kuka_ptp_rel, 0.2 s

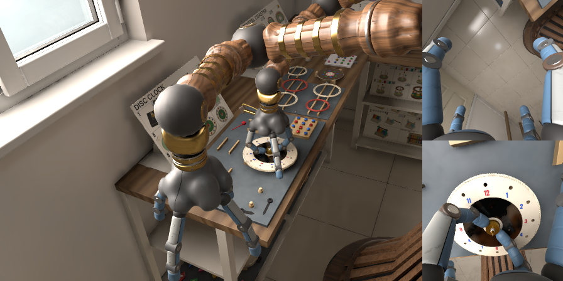R joints 29 69 -114 106 61 -75 -129, 535 -19 40, 1 0 -100, -83 -56 0, 26, tips 0 -23 163, 146 0 157, 0 23 163, -146 0 158. L joints -18 74 88 124 -77 -101 -14, 446 550 291, 0 0 -100, 0 -100 0, 195, tips 0 110 179, 110 0 179, 0 -110 179, -110 0 179. Torso joints 434. Camera 141 940 867, 45 -67 -59, -87 -48 -11

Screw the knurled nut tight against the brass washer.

R: PTP_REL {A1 -1.26, A2 2.17, A3 -1.50, A4 -0.33, A5 1.92, A6 2.11, A7 -14.36}
R: GRIP(8.5)
R: SET_index({index_x -1.4, index_y 0.0, index_z 0.7})
R: SET_middle({middle_x 0.0, middle_y -0.9, middle_z 0.1})
